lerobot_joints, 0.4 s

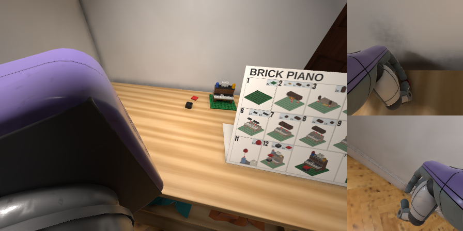R joints 49 123 4 97 -82 77 -131, 454 -490 327, 0 0 -100, 76 -65 0, 7, tips 17 31 107, 18 63 108, 6 44 74, -10 40 66. L joints -44 40 79 91 52 -106 122, -52 675 5, 0 0 -100, 99 -12 0, 0, tips 18 -35 106, 19 -55 107, 7 -44 71, -10 -40 63. Torso joints 262. Base. Head 60 40. Camera 171 74 393, 38 66 -64, 87 -50 0
{"right_j1.pos": 49.0, "right_j2.pos": 123.5, "right_j3.pos": 4.1, "right_j4.pos": 97.3, "right_j5.pos": -82.4, "right_j6.pos": 76.9, "right_j7.pos": -130.8, "right_grip.pos": 7, "right_thumb_x.pos": 17.4, "right_thumb_y.pos": 31.5, "right_thumb_z.pos": 106.5, "right_index_x.pos": 17.7, "right_index_y.pos": 63.1, "right_index_z.pos": 107.7, "right_middle_x.pos": 6.3, "right_middle_y.pos": 43.6, "right_middle_z.pos": 73.9, "right_ring_x.pos": -10.0, "right_ring_y.pos": 40.1, "right_ring_z.pos": 65.6, "left_j1.pos": -43.7, "left_j2.pos": 40.2, "left_j3.pos": 79.0, "left_j4.pos": 90.8, "left_j5.pos": 51.7, "left_j6.pos": -106.5, "left_j7.pos": 121.9, "left_grip.pos": 0, "left_thumb_x.pos": 17.5, "left_thumb_y.pos": -35.2, "left_thumb_z.pos": 105.9, "left_index_x.pos": 18.7, "left_index_y.pos": -55.2, "left_index_z.pos": 107.5, "left_middle_x.pos": 6.5, "left_middle_y.pos": -43.7, "left_middle_z.pos": 71.0, "left_ring_x.pos": -9.9, "left_ring_y.pos": -40.2, "left_ring_z.pos": 62.8, "t1.pos": 261.6, "forward.pos": 0.0, "left.pos": 0.0, "turn_left.pos": 0.0, "pan.pos": 60.0, "tilt.pos": 40.1}

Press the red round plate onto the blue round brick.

{"right_j1.pos": 49.0, "right_j2.pos": 123.5, "right_j3.pos": 4.2, "right_j4.pos": 97.2, "right_j5.pos": -82.3, "right_j6.pos": 76.9, "right_j7.pos": -130.9, "right_grip.pos": 7, "right_thumb_x.pos": 17.4, "right_thumb_y.pos": 32.3, "right_thumb_z.pos": 106.5, "right_index_x.pos": 17.6, "right_index_y.pos": 62.9, "right_index_z.pos": 107.5, "right_middle_x.pos": 6.3, "right_middle_y.pos": 43.7, "right_middle_z.pos": 74.2, "right_ring_x.pos": -10.0, "right_ring_y.pos": 40.3, "right_ring_z.pos": 65.4, "left_j1.pos": -46.2, "left_j2.pos": 37.6, "left_j3.pos": 84.1, "left_j4.pos": 102.0, "left_j5.pos": 53.9, "left_j6.pos": -108.4, "left_j7.pos": 119.2, "left_grip.pos": 0, "left_thumb_x.pos": 17.8, "left_thumb_y.pos": -37.7, "left_thumb_z.pos": 104.7, "left_index_x.pos": 18.7, "left_index_y.pos": -53.3, "left_index_z.pos": 106.4, "left_middle_x.pos": 6.5, "left_middle_y.pos": -43.7, "left_middle_z.pos": 67.5, "left_ring_x.pos": -9.9, "left_ring_y.pos": -41.2, "left_ring_z.pos": 59.4, "t1.pos": 260.6, "forward.pos": 0.1, "left.pos": 0.0, "turn_left.pos": 0.0, "pan.pos": 59.9, "tilt.pos": 40.1}
